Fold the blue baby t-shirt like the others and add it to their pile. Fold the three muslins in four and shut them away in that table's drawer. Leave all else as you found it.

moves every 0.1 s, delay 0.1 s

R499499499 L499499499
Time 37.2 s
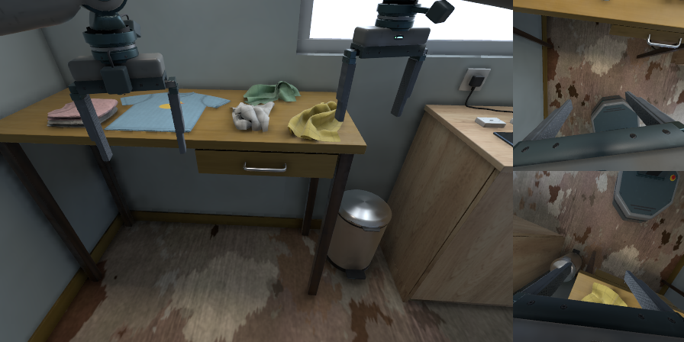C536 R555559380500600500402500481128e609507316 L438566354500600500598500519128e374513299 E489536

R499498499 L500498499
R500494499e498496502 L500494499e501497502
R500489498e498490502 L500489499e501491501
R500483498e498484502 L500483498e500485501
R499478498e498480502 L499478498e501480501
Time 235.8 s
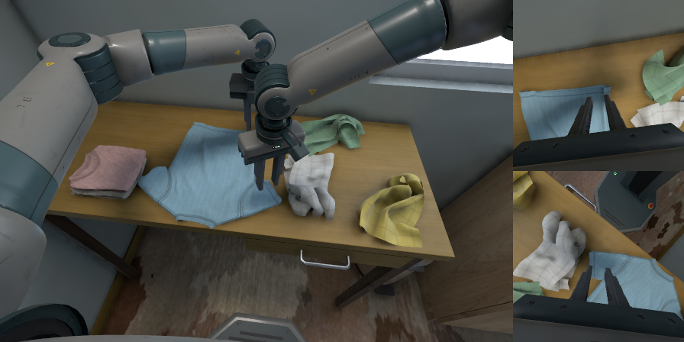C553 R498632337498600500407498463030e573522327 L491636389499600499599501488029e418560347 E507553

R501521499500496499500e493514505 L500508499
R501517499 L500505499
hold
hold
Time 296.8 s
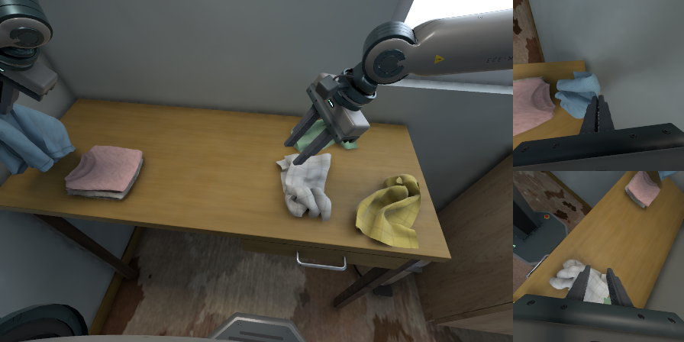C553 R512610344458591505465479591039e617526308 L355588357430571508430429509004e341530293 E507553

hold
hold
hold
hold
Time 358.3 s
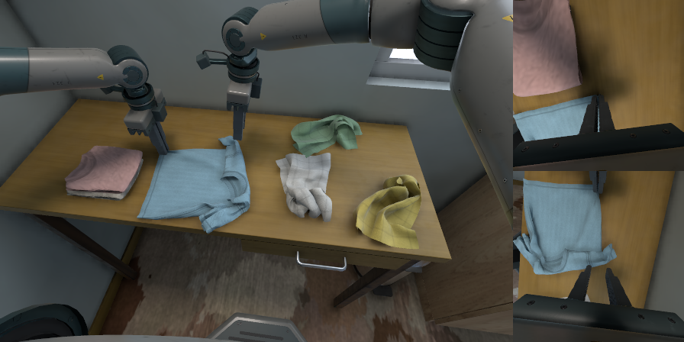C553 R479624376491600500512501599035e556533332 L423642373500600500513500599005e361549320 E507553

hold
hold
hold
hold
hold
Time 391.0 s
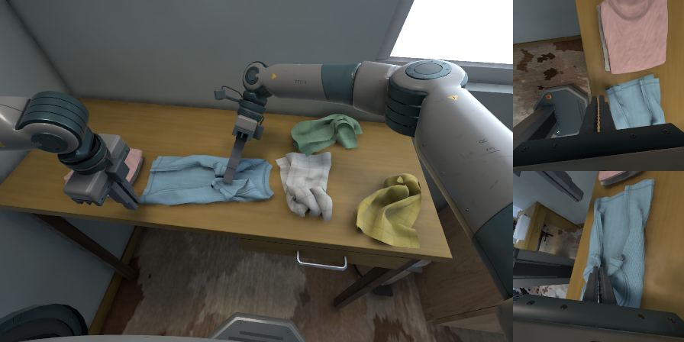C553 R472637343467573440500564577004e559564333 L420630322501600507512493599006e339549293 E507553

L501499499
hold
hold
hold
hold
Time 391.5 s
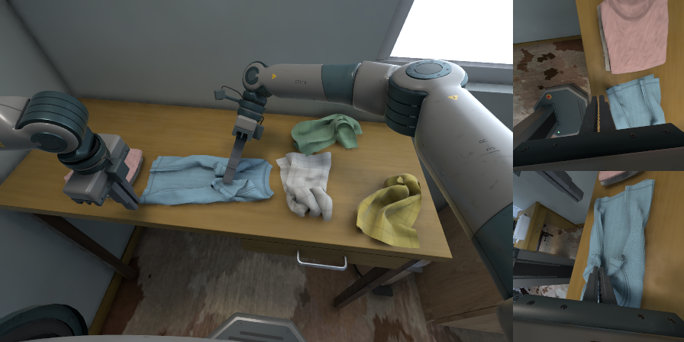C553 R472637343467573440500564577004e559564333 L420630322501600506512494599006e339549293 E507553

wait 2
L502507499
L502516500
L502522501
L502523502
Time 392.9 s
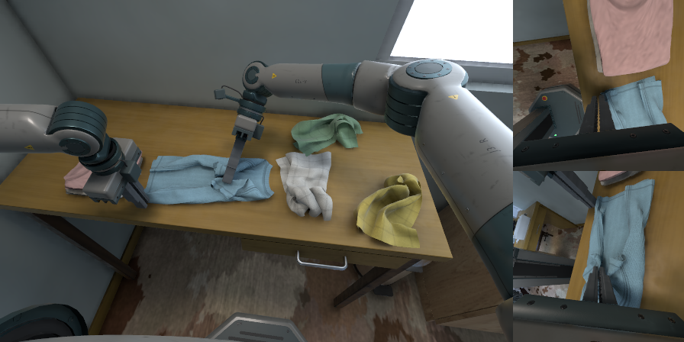C553 R472637343467573440500564577004e559563333 L421639328501600506512494599006e342552298 E507553

L503500515497500501500
L503500515497500500500
L502500515497500500500
L502500514497500500500
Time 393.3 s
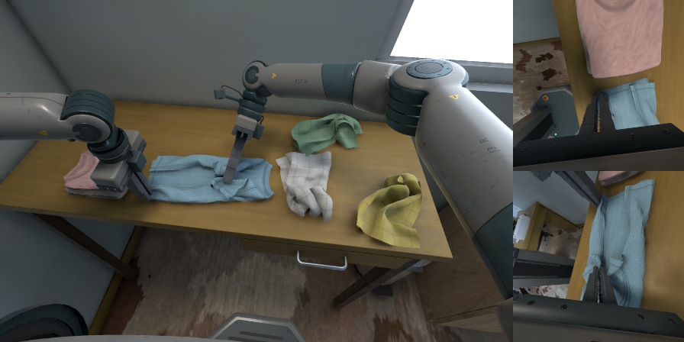C553 R472637343467573440500564577004e559563333 L421639334500600502512498599006e344551301 E507553

L502500514497500501500
L502500514497500501497
L502500514
L502500513498500500507
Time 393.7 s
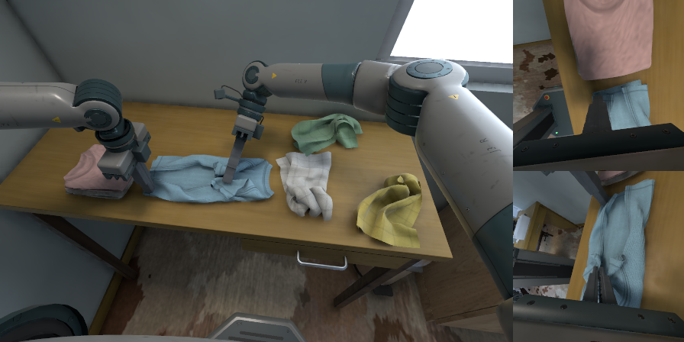C553 R472637343467573440500564577004e559563333 L422639339499600498512502599000e347551305 E507553

L501500511498500500500
L501498509499500500507
L501488506
L502477504500500500514
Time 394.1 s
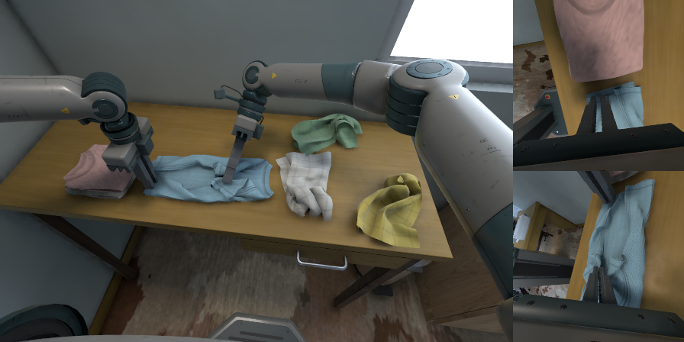C553 R472637343467573440500564577004e559563333 L422639343500600496512504599011e349551308 E507553

L502468502e502486501
L501467500e500484499
L501476499
hold
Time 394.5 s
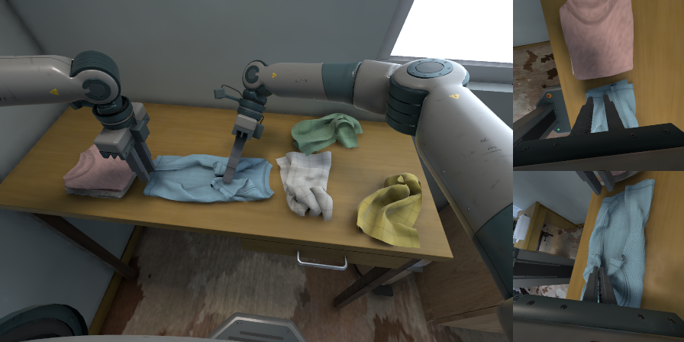C553 R472636343467573440500564577004e559563333 L422629344500600496512504599025e349546307 E507553

hold
L501498499
hold
hold
R501497496500500500510 Le501496502
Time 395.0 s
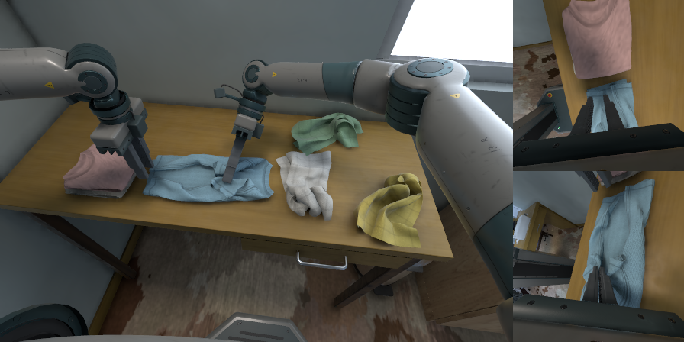C553 R472636343467573440500564577004e560563333 L422627344500600496512504599025e349545307 E507553

R501495494500500500524
R501494493
R501494493
R504487499 L501498498501503500500
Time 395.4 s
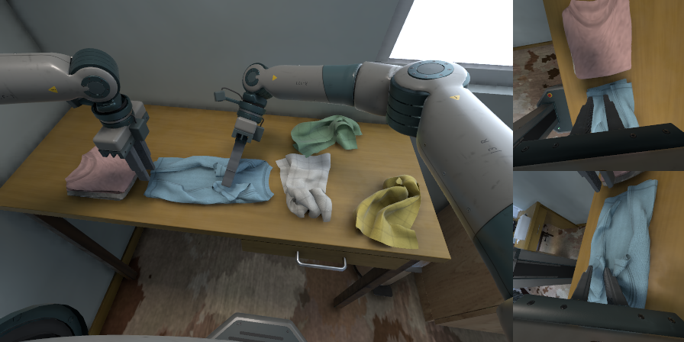C553 R472637341467573440500564577028e560564333 L422630344500600496512504599025e349546307 E507553

R506481506 L501497498501506500500
R507479511501502498500 L501496497502509500500
R505480513502505496500 L501496497502511500503
R503482513502509492500 L502496497503514500500
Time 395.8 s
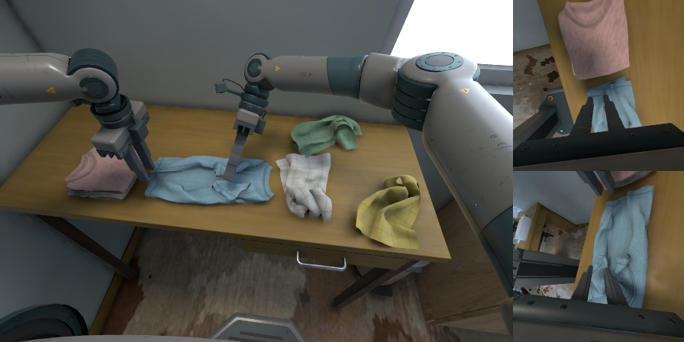C553 R474632343467574441502563578028e561561333 L422629343500600498519502598025e349546307 E507553

R501484513503512489500 L502495497503516500500
R499486512504515486500 L502495496503518500500
R497487512504516485500 L502495495502520500500
R495489510504517485500 L502496495502520500500
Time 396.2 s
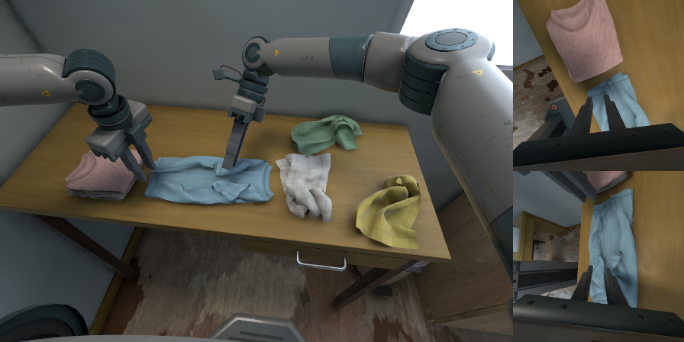C553 R474627348469580448522559578028e561553333 L423628343500600501538499593028e348546306 E507553

R495491510505517485503 L502496496502520501500
R495492510505517485500 L502496496502520501500
R495493509505517485500 L502496496502520501503
R495494509504517485500 L502497496502521500500e498497497
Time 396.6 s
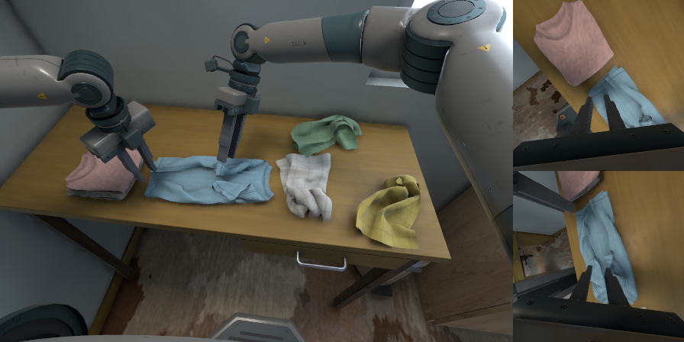C553 R472624352475587458547549574031e557543333 L423627342499600503559498581029e347546305 E507553

R496494509504517486500e475478498 L501497496502521500500
R497495509503518487500 L501498496503520500500
R498495510502520489500 L502498496502520501500
R499496510501521490500 L502499496502520502500
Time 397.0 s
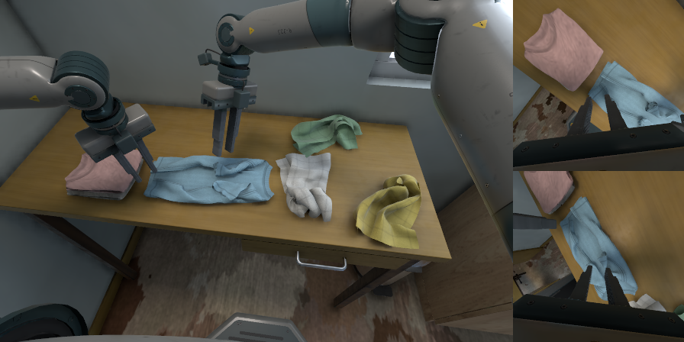C553 R470622356482592466568536563031e550534332 L423626341501600506577496564031e346544304 E507553

R499496511501521491500 L502499496502520502500
R499496510501521491500 L502499497502520502500
R498496509502521490500 L502499496502520502500
R499496509502521490500 L502499496502520502500
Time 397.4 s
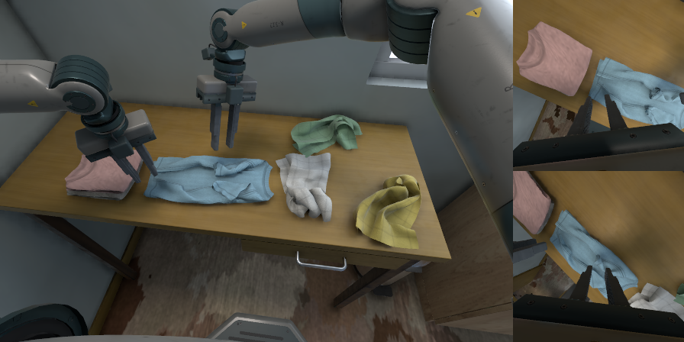C553 R469621359485594471586527544031e546530331 L424626340500600508590496543031e346544303 E507553

R499496509502521490500 L502499496502520502500
R500497509501521491500 L502499497502520502500
R499497509501520491500 L502500497502520502500
R499498509501520491500e484505499 L502500497502520502500
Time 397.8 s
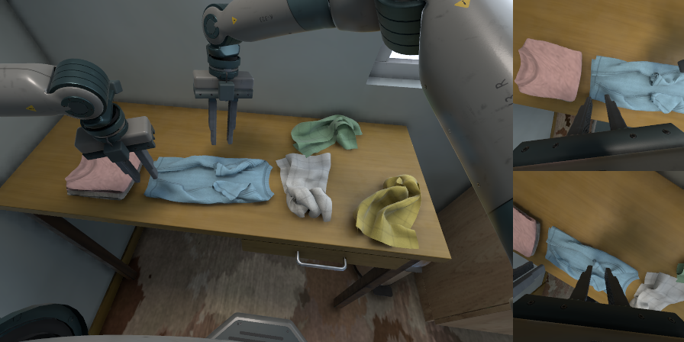C553 R469620363489596475597516521031e541526330 L424626339500599511598498521031e346545303 E507553

R499498508501519491500e487510500 L501500497502519501500
R500499506501517492500e488509500 L501500497502517501500
R501498505501515493500e486506500 L501500497501515501500
R501498505501512494500e487505499 L501500497501512502500
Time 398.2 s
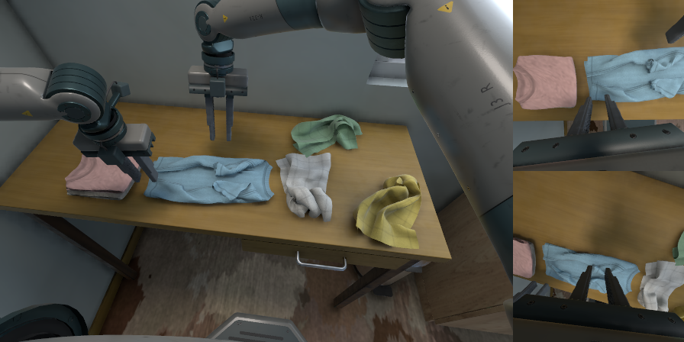C553 R468620366494597478600506499031e536527330 L424626338501599513600499499031e345545302 E507553

R501499503501510495500e490507500 L501499498501509501500
R501499502501506497500 L502499499501506501500
R501499500 L501499499
hold
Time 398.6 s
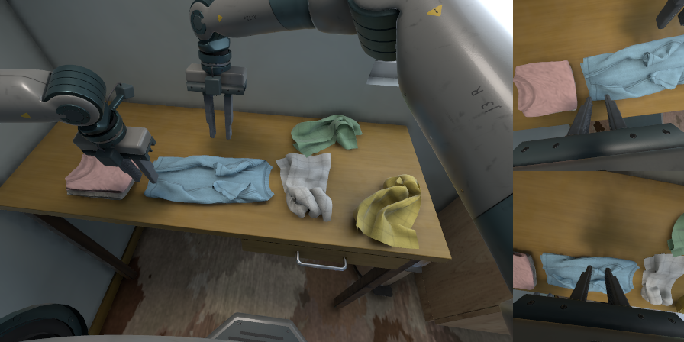C553 R468620368497598479599500488031e534528330 L425627338501599513599500488031e345545302 E507553

L501499498
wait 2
R502499498
L502499500 B500500501
R504499499500501500500 L503499500 B500500502
R505499499 L504499500500501500500 B500500503
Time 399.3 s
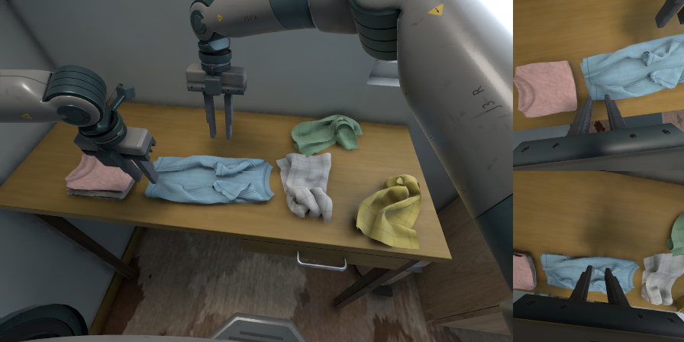C553 R468620368497598479599500488031e534528330 L425627338501599514599500488031e345545302 E507553

R506499500 L505499501 B500500504
R508499499500501500500 L506499501500501500500 B500500505
R509499500 L508499502500501500500 B500501506
R511499500500502500500 L509499502500502500500e507496509 B501501507
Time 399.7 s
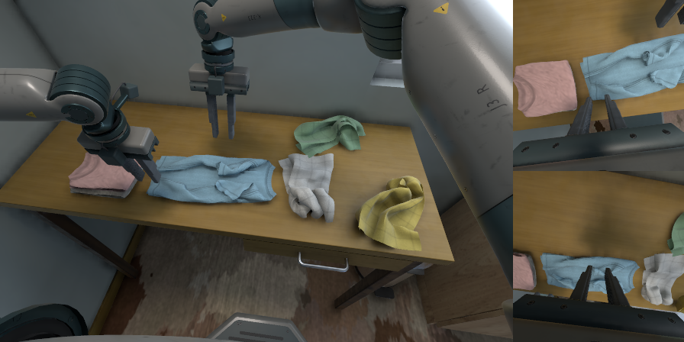C553 R470620368497598479599500487031e535528330 L426627338501599513599500486031e346545304 E507553

R512499500500502500500 L510499503 B501500508
R513499500500503500500 L511499504500502500500 B500500509
R515499499 L512498504500502500500 B500501509
R515498499500503500500 L513498503501503500500 B500501510
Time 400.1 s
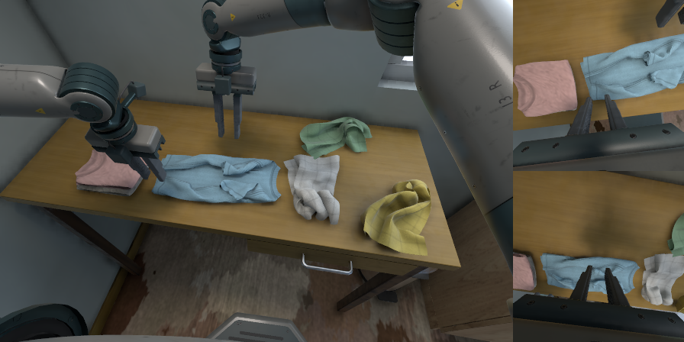C553 R474620368497598479599500484031e539527330 L429627340502599513599500484031e349544307 E507553

R516499499500503500500 L513499504501503500500 B501501512
R518499499500503500500 L515499505500503500500 B501501513
R520499499500503500500 L516499505500504500500 B501501513
R522499499500504500500 L518499505500504500500 B500500514
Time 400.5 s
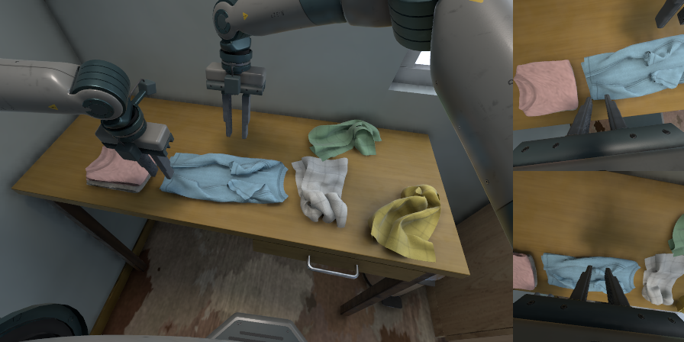C553 R480620368496598479598500481031e544525330 L434627342502599513598500481031e352543311 E507553

R522499498500504500500 L519499505500504500500 B500500515
R523498498500504500500 L520498505500504500500 B500501515
R524499498500504500500 L521498505500504500500 B501501516
R525499499500504500500 L521499505500504500500 B501501517
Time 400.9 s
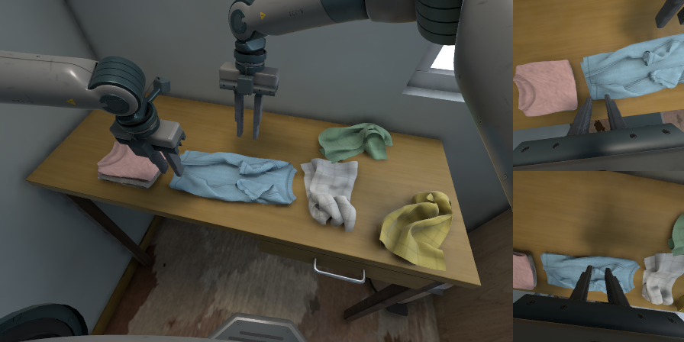C553 R487620368495598480597500476031e551523330 L440627344503599513597500476031e357543317 E507553

R526499498500504500500 L522499506500505500500e518497517 B501501518
R528499497500505500500 L523499505500505500500e519496517 B501502519
R528499496500505500500 L524499504501505500500 B501501519
R529499496500505500500 L525499505501505500500 B500501520
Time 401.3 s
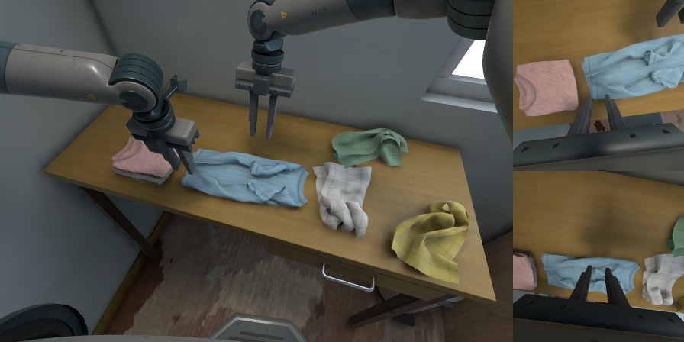C553 R496620368494598480596500471031e559521329 L447627346503599512596500471031e363542322 E507553

R530499496500505500500 L527499505500505500500 B500501521
R531498495500506500500 L528498504500505500500 B501501521
R531499494500506500500 L528499504500506499500 B501501521
R532499494500506500500 L528499505500506500500 B501502522
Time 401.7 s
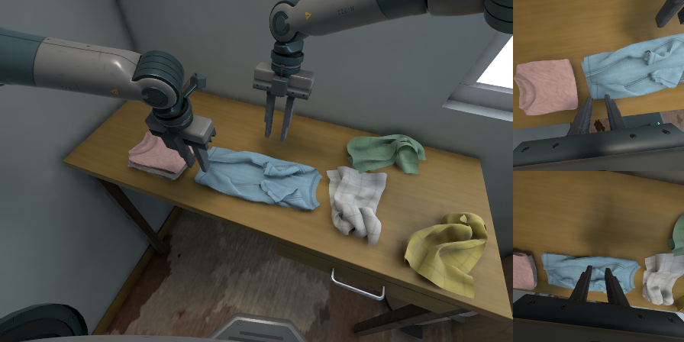C553 R506620367493598481594500465031e569519327 L456627348504599512594501465031e371542329 E507553

R532499493500506500500 L528499504500506500500 B501502522
R532499492500505500500 L529499503501506500500 B501501523
R534499492500506500500 L530499502501506500500e526497515 B501501523
R535499491500506500500e526494490 L531499501500506500500 B501502524
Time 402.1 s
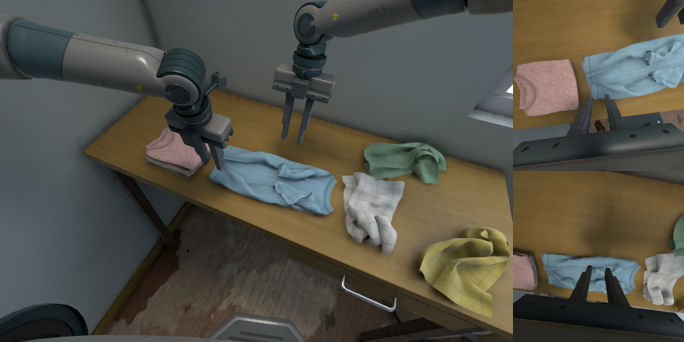C553 R516620365491598481591500459031e579517324 L466627350505599512591501458031e380542334 E507553

R535499491500506500500 L531499502500506500500 B501502524
R533499490500506500500 L531499501500506499500 B501501524
R533499489500506500500 L532499501500506499500 B501501524
R534499488500506500500 L533499500500506500500 B501502525
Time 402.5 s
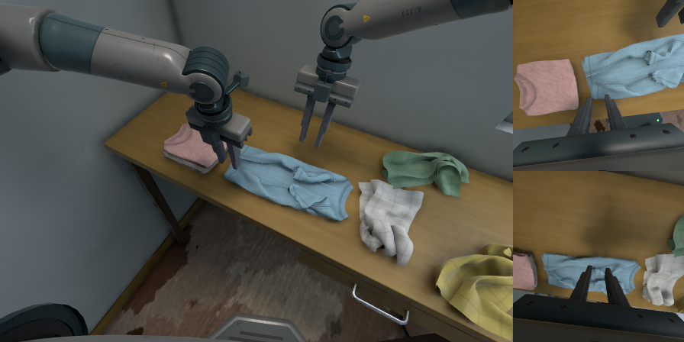C553 R528620362490598482588501452031e588514320 L476627350506599512588500452031e389541339 E507553

R535499487500506500500 L532499499500506500500 B501502525
R534499487500506500500 L531499498501507500500 B501501524
R534499486499507500500 L532499498501507499500 B501501524
R534499485499507500500 L533499497500507500500 B501502525
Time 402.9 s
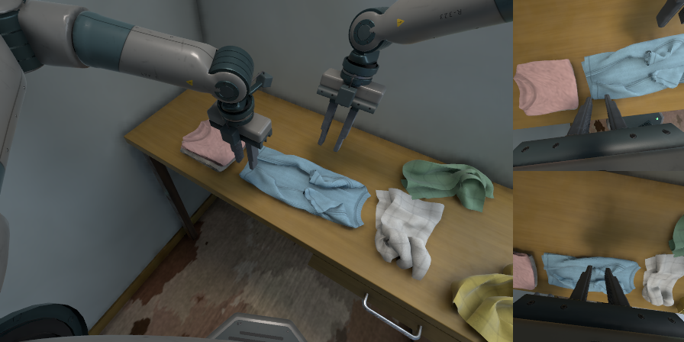C553 R539620358488598483584501446031e598512314 L487627350507599511584501445031e399541343 E507553

R533499485500507500500 L532499497500506500500 B501502525
R532499485500506499500 L531499497500506500500 B501501525
R532499484500506499500 L531499496500506499500 B501501525
R531499483500506500500 L531499495500506499500 B501502525
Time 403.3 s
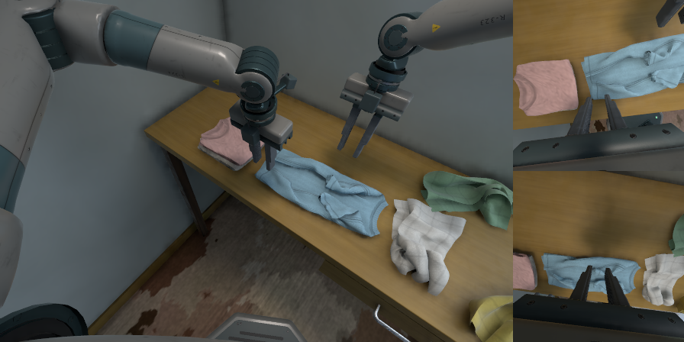C553 R551620353487598484579501439031e608511308 L498627350507599511579501439031e410542346 E507553

R531499483500506500500e523497481 L531499494500507499500e530500505 B501502524
R530499483500506500500 L530499494501507500500 B501501524
R529499482500506500500 L530499494501506500500 B501501524
R529499482500506500500 L529499493500506500500 B500502523
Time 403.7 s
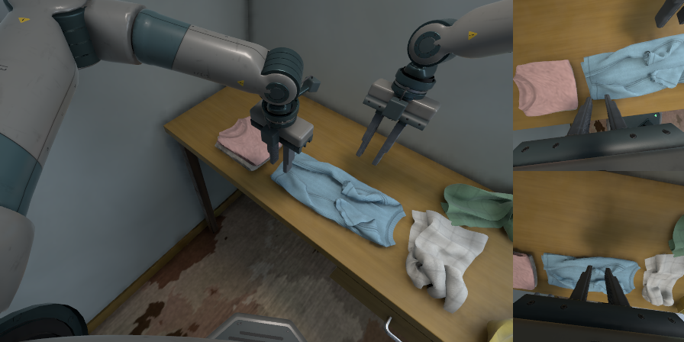C553 R561620348486598485575501433031e617510300 L508627348509599510574500433031e420542348 E507553

R528499481499506499500 L529499493500506500500 B500502523
R527498481499506499500 L527499492500506499500 B501501523
R526498481500506499500 L527499492500506499500 B501501523
R526500481500506500500 L527500492500506499500 B501501522
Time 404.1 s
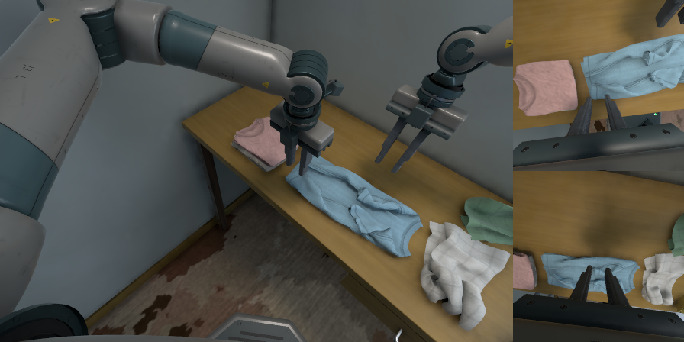C553 R571620342485598486570500428031e625509293 L518627346509599509569500428031e430542349 E507553

R524499481500506500500 L526499491500506500500 B501501521
R524499481500505500500 L525499491501505500500 B501501521
R522498481500505500500 L524499491500505500500 B501502521
R521499481499505500500 L523499491500505499500 B501502520
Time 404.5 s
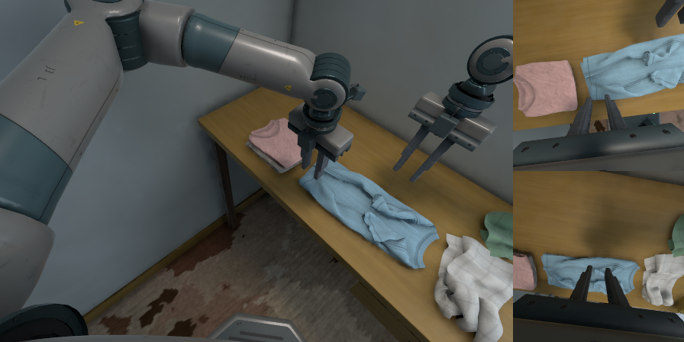C553 R580620336484598487565501424031e632510283 L527627344510599509564501423031e438543348 E507553

R520499481499505499500 L522499491500505499500 B501501519
R520499482500505499500e518510477 L521499491501505499500 B501501519
R519499482500505500500e519513476 L521499490501505500500 B500501518
R518499482500504500500e519516476 L520499490500505500500 B500501517
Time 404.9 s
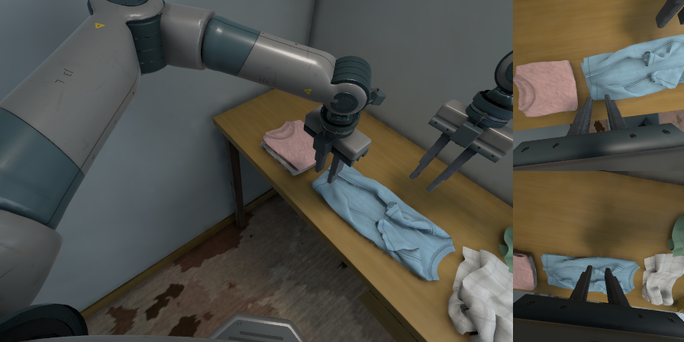C553 R587620330483598488560501420031e638511275 L535627341511599508560500420031e446544348 E507553

R516498482500504500500e516513477 L519498490500504500500 B501501516
R516499484500504500500e515513478 L517499491500504500500 B501501515
R514499485499504500500e513512480 L516499492500504500500 B500501515
R513499485500504500500e513513479 L515499492500504499500 B500501515
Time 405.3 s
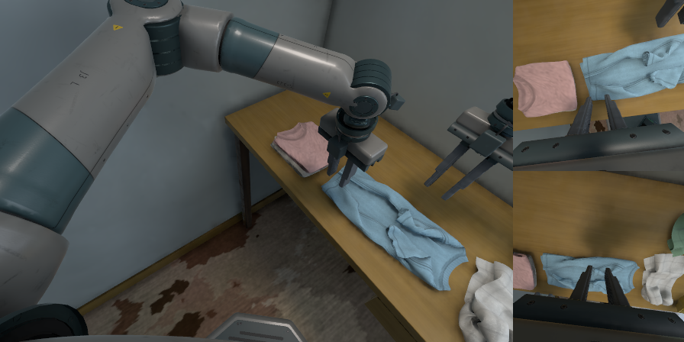C553 R593620324482598489556501417031e644516266 L542627338511599508555501417031e452544347 E507553

R512498484500503499500e511512481 L515499490500504499500 B501501513
R512499486500503499500e510512482 L513499491 B501500512
R511499487500503499500e509512483 L513499492500503500500 B500500512
R510499488500503500500 L512499493500503500500 B500501511
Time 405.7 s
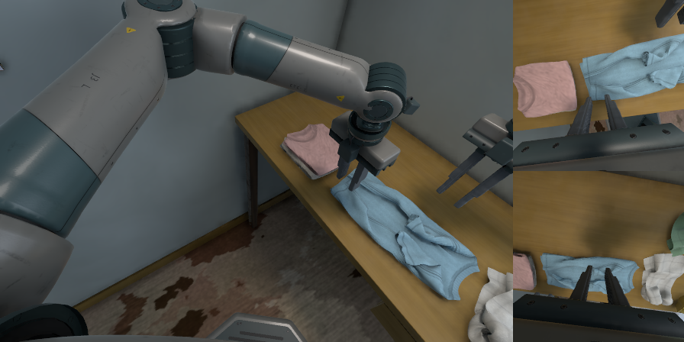C553 R598620320482598490552501415031e649520258 L547627335511599507552500415031e457544346 E507553

R508499488500503500500 L510499493 B501501509
R507499489 L508499494500502500500 B501501509
R507499491499502500500 L508499495500502500500 B500500508
R506499491 L507499495500502500500 B500500507
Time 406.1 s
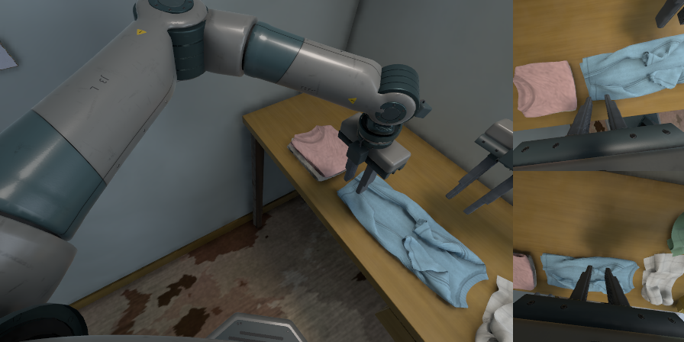C553 R601620316482598490550501413031e651523252 L551626333511599507549500413031e461545345 E507553

R506499492500502500500 L506499494 B500500506
R504499493 L505499495 B500501505
R503499494 L504499496500501499500 B500500504
B500500503
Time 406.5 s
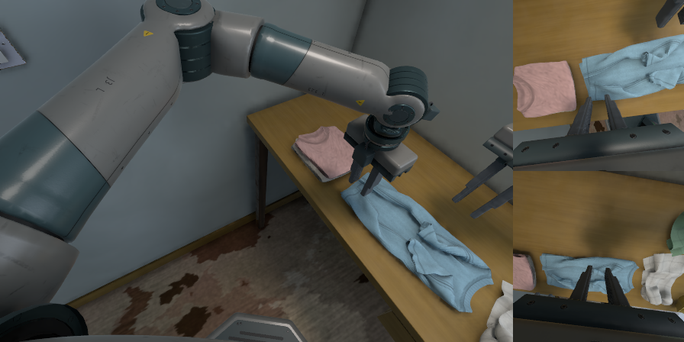C553 R603619314481598491548501412031e652525249 L553626332511599506548500412031e463545344 E507553

R501499497 L501499498500501500500
R500499497500501500500 L501499498
L500499499
hold
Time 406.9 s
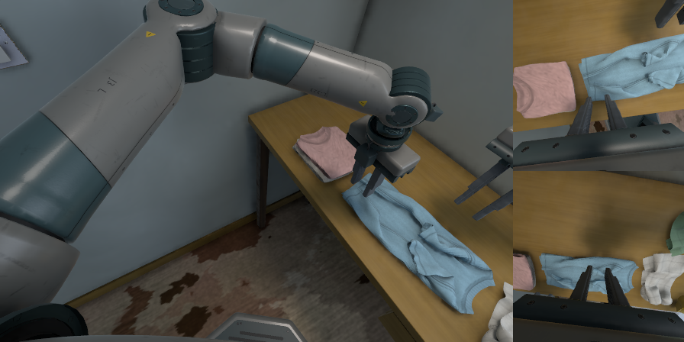C553 R604620313481598491547501412031e653526247 L554626331512599506547500412031e464545344 E507553

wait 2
E496499
E478497
E448493
E418490
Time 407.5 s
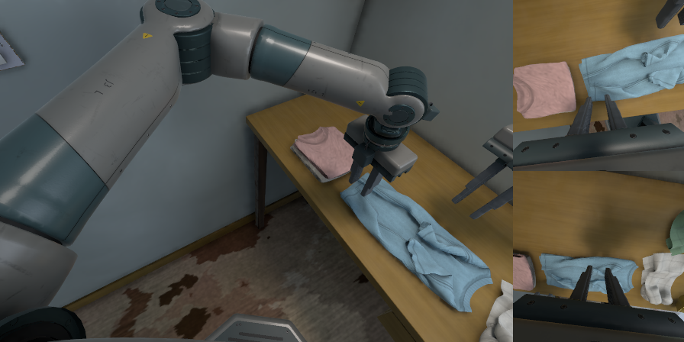C552 R601620316481598490549501413031e653527251 L552626333511599506549500413031e461545343 E506552

E401487
E405488
E429491
hold
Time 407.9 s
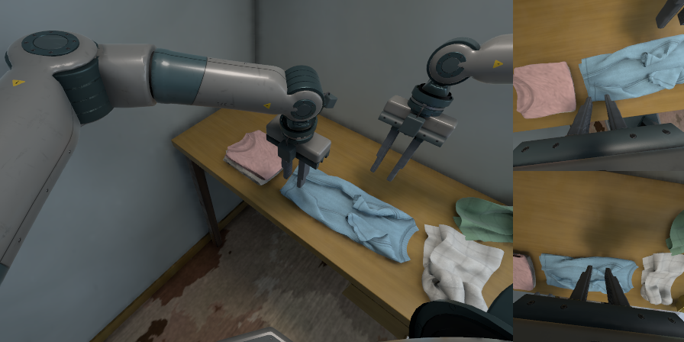C550 R562621349486598484578501437031e634528308 L509627347508599510578500437031e422546323 E484550

hold
hold
hold
hold
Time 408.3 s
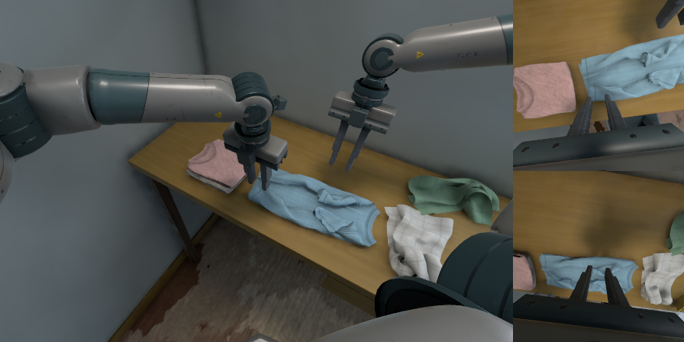C549 R545621358489598482586501448031e621528327 L493628349507599511586500449031e410546312 E476549

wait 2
R492499503e493501508 L499499498501500499500
R483500507499500501500e485502516 L498499498502500499500
R471501513498500501500e476503525 L497500498503500498500
R463503516497500502500e470507530 L496501498504500498500
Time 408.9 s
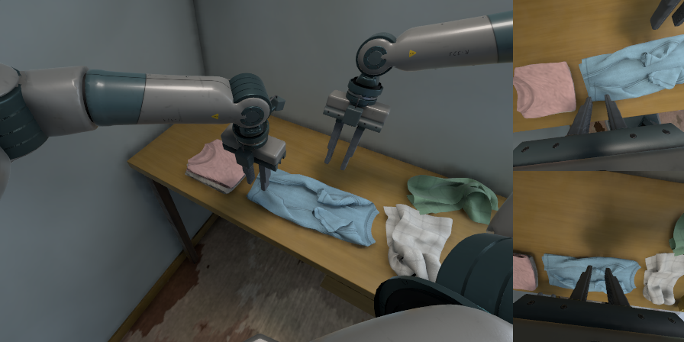C549 R542621360488598481586501449031e619528329 L493628349507599513586500449031e408546312 E476549

R458505517497500502500e468513532 L495502498504500497500
R457507517497500503500e468518531 L496502499504500497500
R458508516497500503500e466519530 L497503499505500497500
R458510515497500503500e466519528 L498504498505500497500
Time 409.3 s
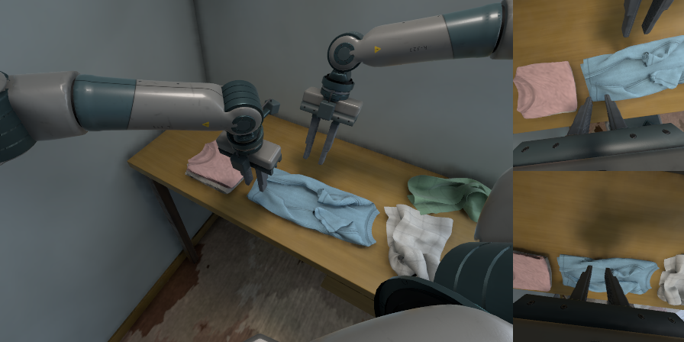C549 R528623366487596477586500449031e609531339 L492629348511598517586500449031e405547311 E476549

R459512514498500503500e464514526 L498505498505500497500
R459515512498500502500 L498507499505500497500
R460519510498501502500 L498510499504500498500
R462522509 L498513499504500498500
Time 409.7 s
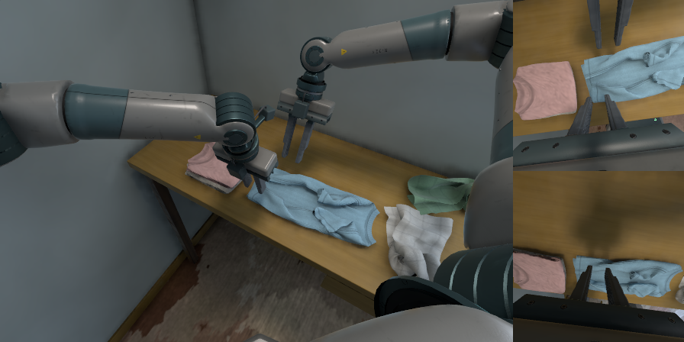C549 R514628371484595474586500449031e597536348 L491631348514596523586500449031e402549310 E476549

R468522507499500502500 L499513499504500498500
R475519504 L499511499503500498500
R484512502500500501500
L500502498501500499500
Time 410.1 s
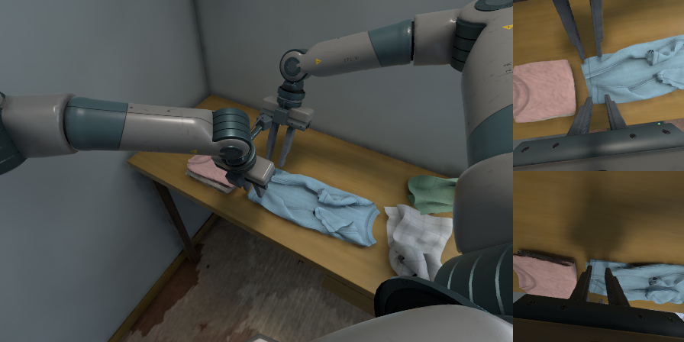C549 R504635373483594472586500449031e586540354 L491635348516595527586500449031e400552309 E476549

hold
hold
hold
hold
hold
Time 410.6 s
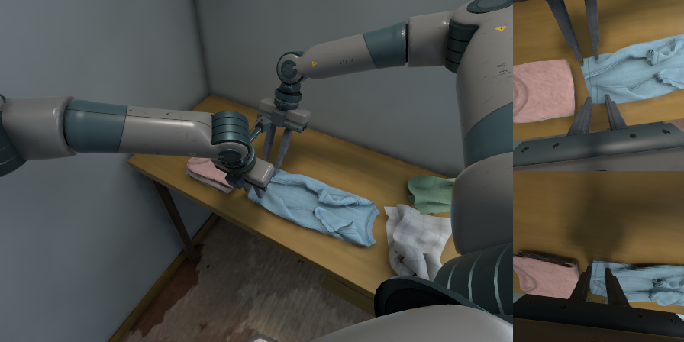C549 R503636374483594472586501449031e584541355 L491636348516595527586500449031e400553309 E476549

R499498498 L498499499
R498498498 L497499499
hold
hold
hold
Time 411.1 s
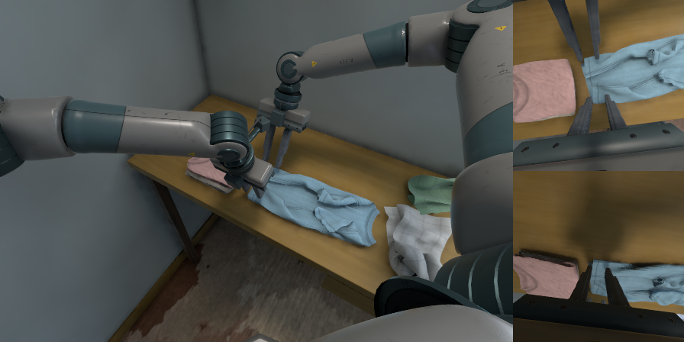C549 R502636374483594472586501449031e584540355 L490636348516595527586500449031e399553309 E476549

hold
R500501498 L500501499
R500503498 L501504499
R500506497 L502507499
R500507497 L503508499
